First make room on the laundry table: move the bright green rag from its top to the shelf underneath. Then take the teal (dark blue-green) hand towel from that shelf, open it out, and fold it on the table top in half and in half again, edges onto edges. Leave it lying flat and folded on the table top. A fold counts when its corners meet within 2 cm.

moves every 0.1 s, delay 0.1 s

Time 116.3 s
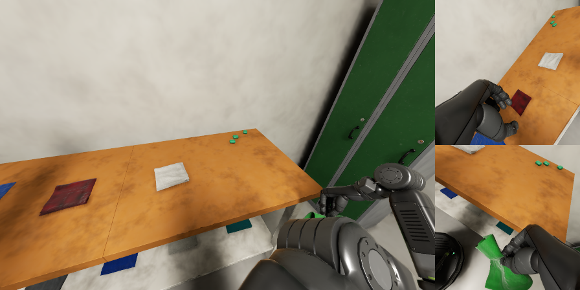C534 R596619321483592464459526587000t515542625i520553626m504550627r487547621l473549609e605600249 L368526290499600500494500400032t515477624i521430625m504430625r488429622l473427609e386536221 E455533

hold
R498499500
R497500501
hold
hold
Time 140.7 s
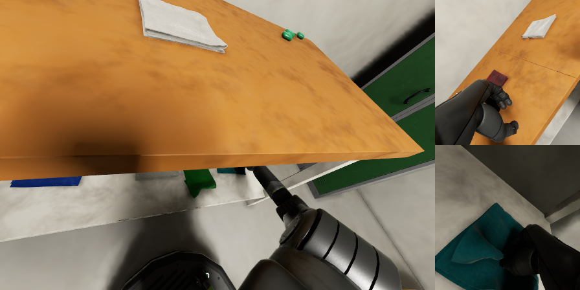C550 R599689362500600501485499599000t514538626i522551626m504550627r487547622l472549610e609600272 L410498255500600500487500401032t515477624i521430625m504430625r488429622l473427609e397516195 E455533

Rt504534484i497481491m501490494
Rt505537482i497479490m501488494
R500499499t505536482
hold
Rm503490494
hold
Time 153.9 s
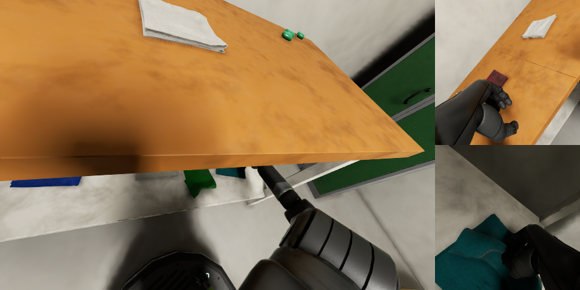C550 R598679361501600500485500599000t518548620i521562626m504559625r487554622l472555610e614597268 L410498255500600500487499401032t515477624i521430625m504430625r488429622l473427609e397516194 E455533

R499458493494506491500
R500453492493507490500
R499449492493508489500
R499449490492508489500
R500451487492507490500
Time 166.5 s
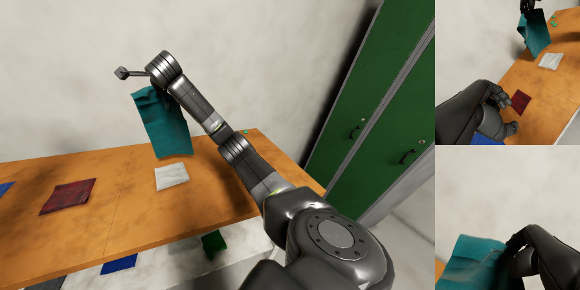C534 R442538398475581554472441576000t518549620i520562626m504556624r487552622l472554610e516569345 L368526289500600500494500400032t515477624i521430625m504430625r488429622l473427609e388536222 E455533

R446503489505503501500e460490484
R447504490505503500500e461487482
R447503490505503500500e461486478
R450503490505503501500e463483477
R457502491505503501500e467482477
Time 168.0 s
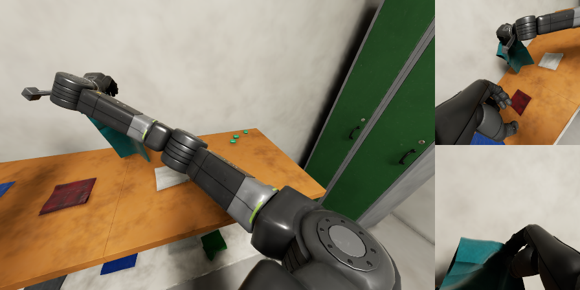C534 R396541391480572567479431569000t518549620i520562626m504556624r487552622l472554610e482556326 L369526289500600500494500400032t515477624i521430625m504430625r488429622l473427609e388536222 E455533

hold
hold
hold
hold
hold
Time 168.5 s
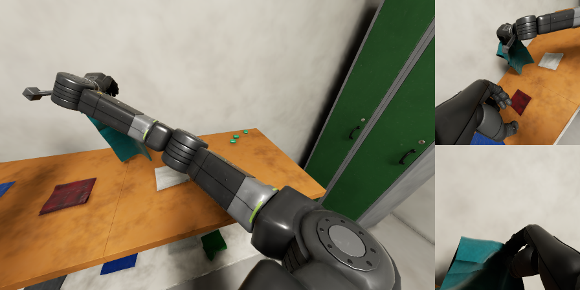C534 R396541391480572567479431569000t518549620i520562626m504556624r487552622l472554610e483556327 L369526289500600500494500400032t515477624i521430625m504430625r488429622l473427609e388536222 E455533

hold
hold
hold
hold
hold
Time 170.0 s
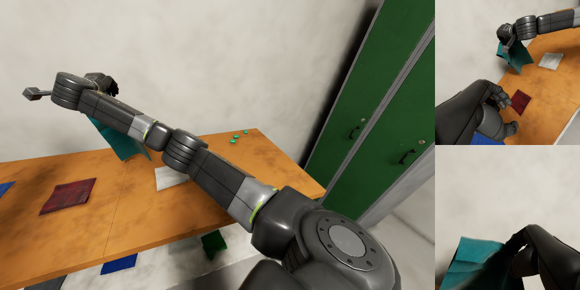C534 R396541391480572567479431569000t518549620i520562626m504556624r487552622l472554610e483556327 L369526289500600500494500400032t515477624i521430625m504430625r488429622l473427609e388536222 E455533

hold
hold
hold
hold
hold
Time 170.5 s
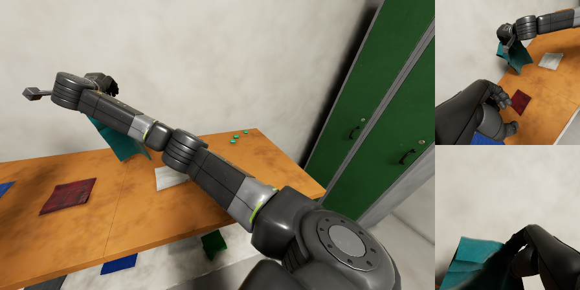C534 R396541391480572567479431569000t518549620i520562626m504556624r487552622l472554610e483556327 L369526289500600500494500400032t515477624i521430625m504430625r488429622l473427609e388536222 E455533

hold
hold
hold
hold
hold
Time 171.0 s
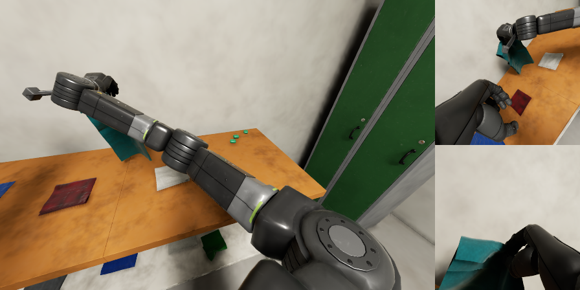C534 R396541391480572567479431569000t518549620i520562626m504556624r487552622l472554610e483556327 L369526289500600500494500400032t515477624i521430625m504430625r488429622l473427609e388536222 E455533

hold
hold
Re502496501
Re504489504
Re506486505
Re507484505
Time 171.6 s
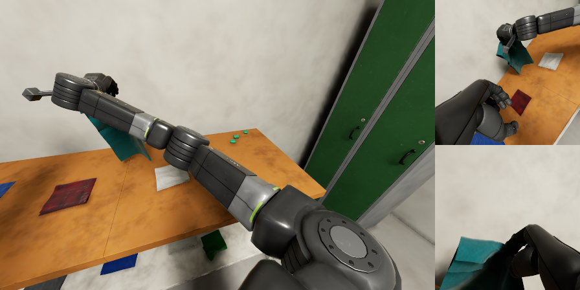C534 R396541391480572567479430569000t518549620i520562626m504556624r487552622l472554610e484555328 L369526289500600500494500400032t515477624i521430625m504430625r488429622l473427609e388536222 E455533

Re506483504
Re506482503
Re505481502
Re504481500 Le500498501
Re504482499
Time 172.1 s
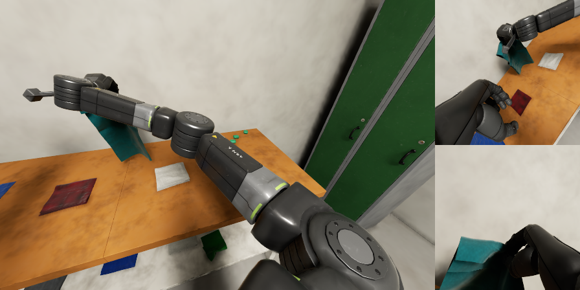C534 R396542391480572567479430569000t518549620i520562626m504556624r487552622l472554610e487546330 L369526289500600500494500400032t515477624i521430625m504430625r488429622l473427609e388537222 E455533

Re502483498
Re502481496
Re501483496
hold
hold
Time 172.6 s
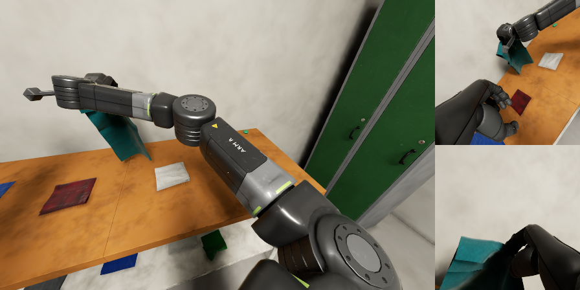C534 R396541391480572567479430569000t518549620i520562626m504556624r487552622l472554610e489536329 L369526289500600500494500400032t515477624i521430625m504430625r488429622l473427609e388537222 E455533

hold
hold
hold
hold
hold
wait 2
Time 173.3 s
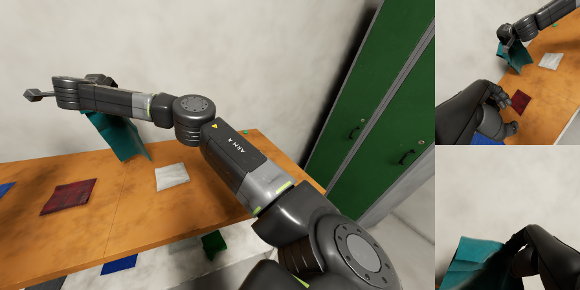C534 R396542391480572567479431569000t518549620i520562626m504556624r487552622l472554610e489536329 L368527289500600500494500400032t515477624i521430625m504430625r488429622l473427609e388537222 E455533

hold
hold
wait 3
R503510491497498500500e505500504 L501510499500502500500
R503521481494496499500 L499522498500504500500e492517489
R505530474492495497500 L498531497500505500500e488519482
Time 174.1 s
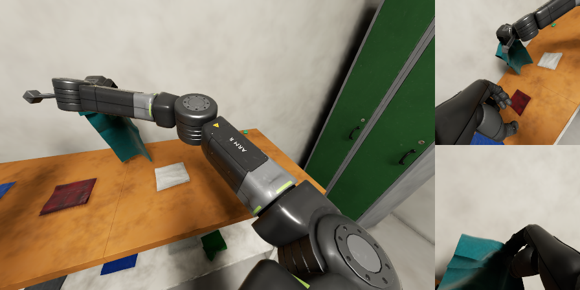C534 R396545388479574564478433570000t518549620i520562626m504556624r487552622l472554610e490535330 L368529289500600500492500400032t515477624i521430625m504430625r488429622l473427609e387538222 E455533

R506532470491496497500 L497534497500505500500
R508535468490497497500 L497538497500506500500
R510535467490498496500 L498539498500506500500
R511536466490499496500 L498538498500506500500
R511534467490500496500e502508503 L498537497500506500500
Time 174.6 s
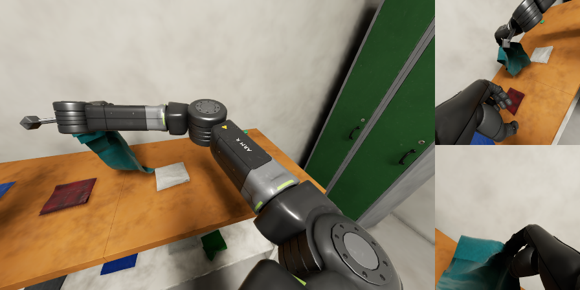C534 R400563372480584550469446579000t518549620i520562626m504556624r487552622l472554610e496540336 L366549288500600500482500402032t515477624i521430625m504430625r488429622l473427609e383551214 E455533

R510536466489500496500 L497538497500506500500
R510535466490500496500 L497538497500506500500e498522489
R510536467490499496500 L497538497500506500500
R510534468490499496500 L497537497500506500500
R511535466490500496500 L498538498500506500500
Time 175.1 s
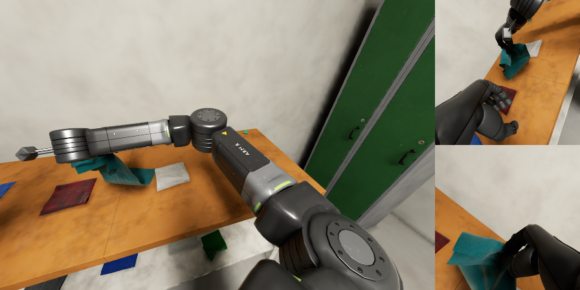C534 R405583354486593534466464587000t518549620i520562626m504556624r487552622l472554610e497546337 L364570287500600500471500404032t515477624i521430625m504430625r488429622l473427609e381565209 E455533

R511534465490500496500e496515499 L498538498500506500500
R511533466490500496500e495513498 L498537498500506500500
R511533466490500496500e496515498 L497537498500506500500
R511533465491500496500e495517497 L497537497500506500500
R511534466491500496500 L497537497500506500500
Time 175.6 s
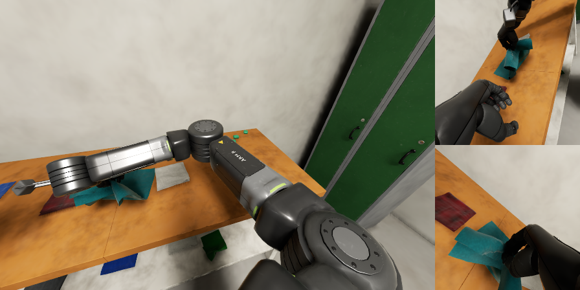C534 R410602335493598516464482592000t518549620i520562626m504556624r487552622l472554610e496554337 L362591286500600500461500408032t515477624i521430625m504430625r488429622l473427609e382576205 E455533

R511533467491500496500 L498536498500506500500
R511531468491500497500 L498535499500505500500
R509525474492500497500 L499528499500504501500
R507518481494500498500 L500521498500503501500
R504508490 L501510499500502500500
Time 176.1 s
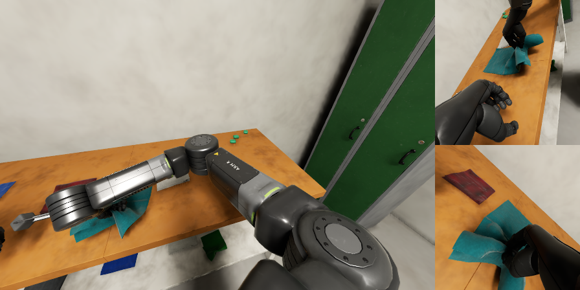C534 R415618318499600502463498593000t518549620i520562626m504556624r487552622l472554610e493565335 L360608285500600500452500412032t515477624i521430625m504430625r488429622l473427609e384583204 E455533

L501502500500501500500
hold
R502499501
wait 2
R501499500 L502498500
L503498501
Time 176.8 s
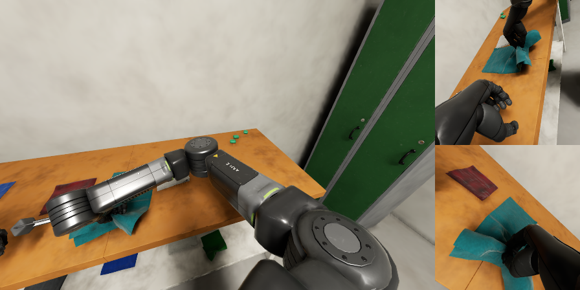C534 R416620316500600500463500593000t518549620i520562626m504556624r487552622l472554610e493567335 L360610285500600500451500413032t515477624i521430625m504430625r488429622l473427609e385584204 E455533

hold
hold
hold
E508499
E532497
E565494
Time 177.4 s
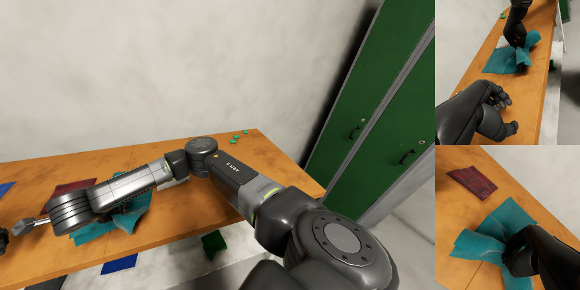C534 R416620317500600500464500593000t518549620i520562626m504556624r487552622l472554610e494567335 L361610286500600500451500413032t515477624i521430625m504430625r488429622l473427609e385584204 E456533

E594492
E608491
E603491
E578493
hold
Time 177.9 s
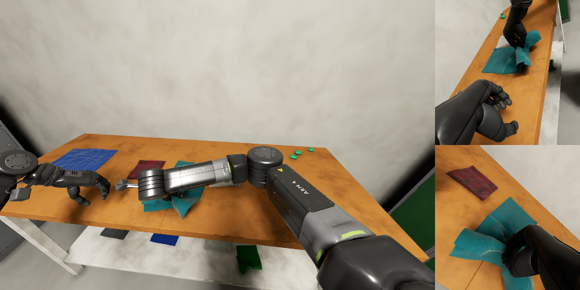C532 R464621345500600500508500600000t518549620i520562626m504556624r487552622l472554610e541567327 L400611341500600500418500443032t515477624i521430625m504430625r488429622l473427609e387585257 E481531

hold
hold
hold
hold
hold
hold
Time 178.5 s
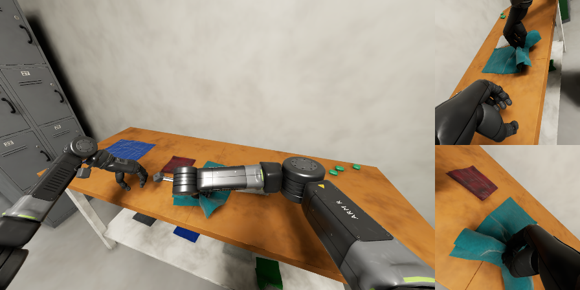C532 R483621349500600500523500597000t518549620i520562626m504556624r487552622l472554610e557568320 L419611355500600500410500456032t515477624i521430625m504430625r488429622l473427609e393586274 E490530

R500508497e498502500
R499518495e497507499
R499522495
R499521496
R500519497 L501499499
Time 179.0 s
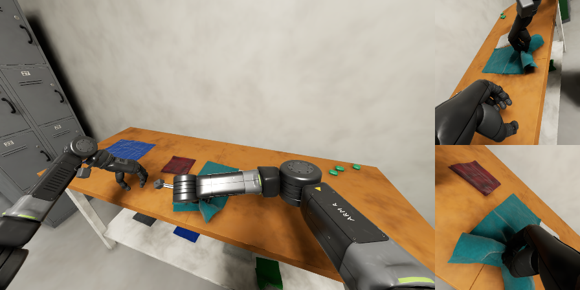C532 R482628348500600500523500597000t518549620i520562626m504556624r487552622l472554610e556570320 L419611355500600500410500456032t515477624i521430625m504430625r488429622l473427609e393586274 E490530

R501513500
R502507500
hold
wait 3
Rt500513493i500482493m500497498r500503501l499503500
Rt498493501i500498498m500510501r500509501l499512502
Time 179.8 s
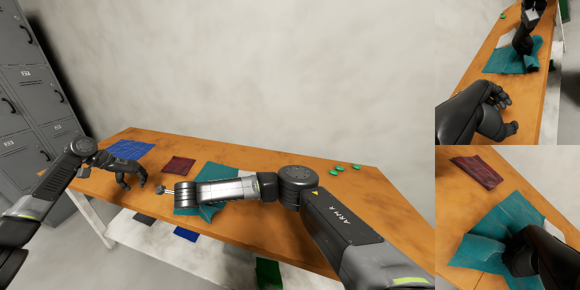C532 R482633348500600500523500597000t518549620i520562626m504556624r487552622l472554610e555574319 L419611355500600500410500456032t515477624i521430625m504430625r488429622l473427609e393586274 E490530

Rt497469505i500516500m500520502r500527501l499524501
Rt497462505i500521500m500525502r500529499l501527499
Rt498466503i500522500
Rt500483500i500511499m500511500l501511498
Ri500504499
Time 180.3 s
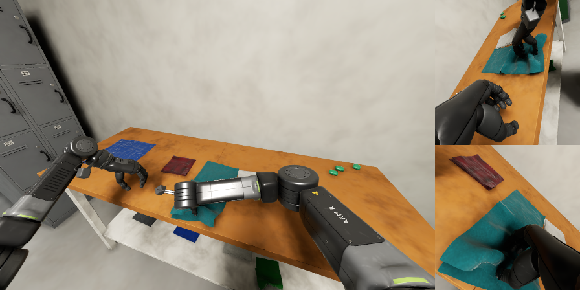C532 R482634348500600500523500597050t515515625i521581626m504580626r487582622l472583610e555574319 L419611355500600500410500456032t515477624i521430625m504430625r488429622l473427609e393586274 E490530

Rt500499500l500502500
hold
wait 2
R501500499
R501501499
R500501498
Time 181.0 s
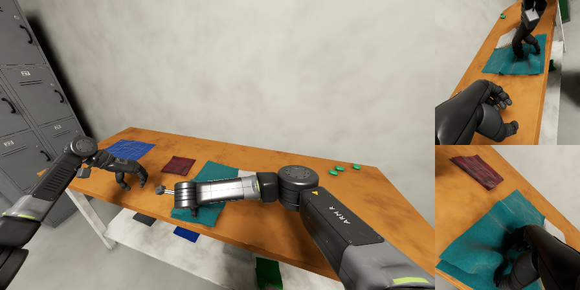C532 R482634348500600500523500597060t515509625i521585625m504584626r487584621l472587609e555574319 L419611355500600500410500456032t515477624i521430625m504430625r488429622l473427609e393586274 E490530

R500501497
R500501497
R501501497
R501501496
R500501496m500500499
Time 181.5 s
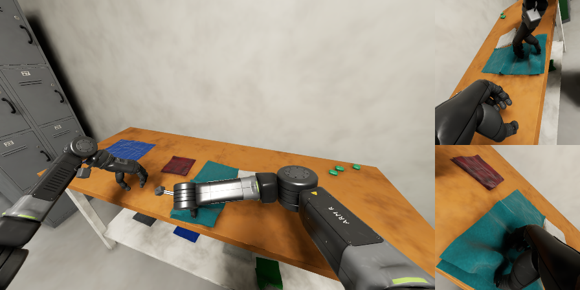C532 R482634347500600501523500597060t515509625i521585625m504585626r487584621l472587609e555574319 L419611355500600500410500456032t515477624i521430625m504430625r488429622l473427609e393586275 E490530

hold
R500500497t501500500
R501500496
R500501496m500500501
R500501497
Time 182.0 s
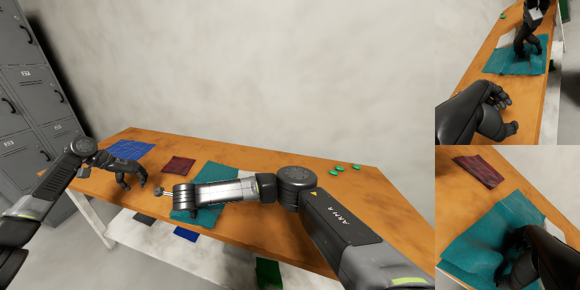C532 R481634346500600500523500597060t515510624i521585625m504585625r487584621l472587609e555574319 L419611355500600500410500456032t515477624i521430625m504430625r488429622l473427609e393586274 E490530

R500500497
R501500496
R501501496
R501501497
hold
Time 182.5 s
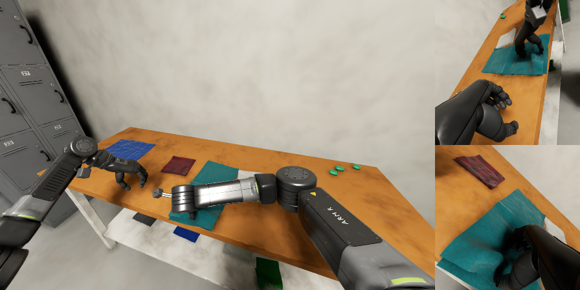C532 R481634345500600501523500597060t515510624i521585625m504585625r487584621l472587609e554575319 L419611355500600500410500456032t515477624i521430625m504430625r488429622l473427609e393586275 E490530

R501501498m500499500
Rt500499500
hold
Rt500499499
R501494499
R501485499t500499500m501499500
R502475501500499500500
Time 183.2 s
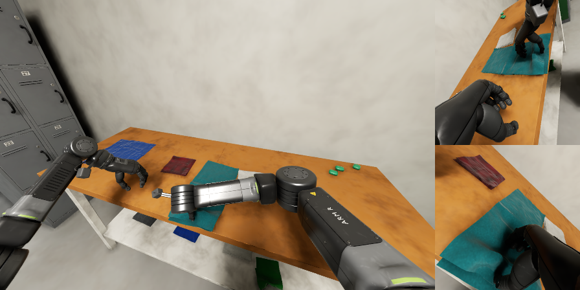C532 R481632344500600500523500597060t515509624i521585625m504584625r487584621l472587609e554575319 L419611355500600500410500456032t515477624i521430625m504430625r488429622l473427609e393586274 E490530

R504470503500497500500m500501500
R507469508500494500500t500501500
R510475514499489500500
R512481517499487500500e521484501
R512484517500488500500
